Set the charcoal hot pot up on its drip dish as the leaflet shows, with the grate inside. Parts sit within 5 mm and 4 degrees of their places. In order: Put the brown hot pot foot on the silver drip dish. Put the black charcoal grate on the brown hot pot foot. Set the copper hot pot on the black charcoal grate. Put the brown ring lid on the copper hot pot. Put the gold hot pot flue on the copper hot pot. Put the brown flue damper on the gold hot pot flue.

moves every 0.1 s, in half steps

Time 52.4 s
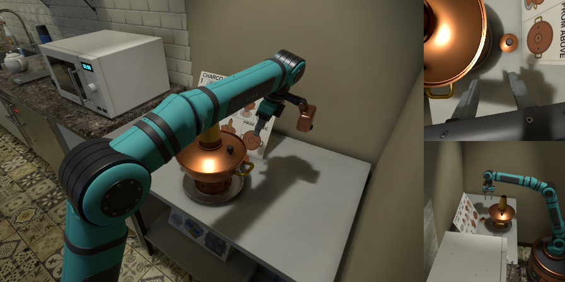C536 R535615428472595510545504589045

R516594579512478519500
R494596573513478518500
R470596566511478517500
R442588550510480515500
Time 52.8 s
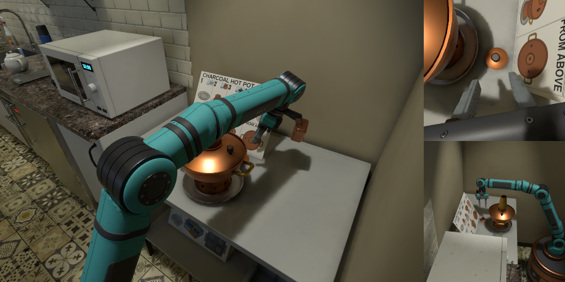C536 R535631440461591511533503594045

R427578533509482514500
R433560517507488510500
R453544507505492507500
R477522501
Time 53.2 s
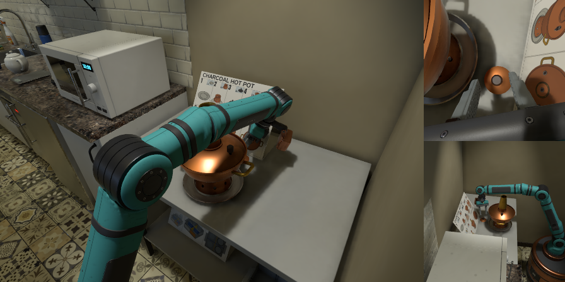C536 R523644445453588511524501597045

R491508499503498501500
hold
hold
hold
R497510499
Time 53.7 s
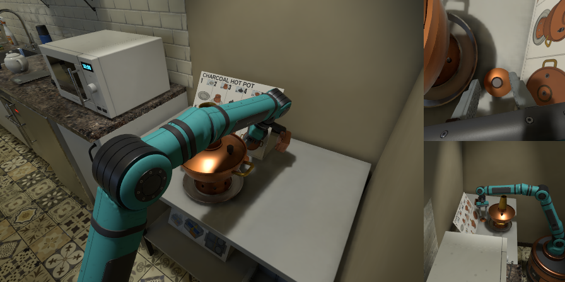C536 R522645445453588512524500597045

R497524499
R498542501
R500550500
R499546498
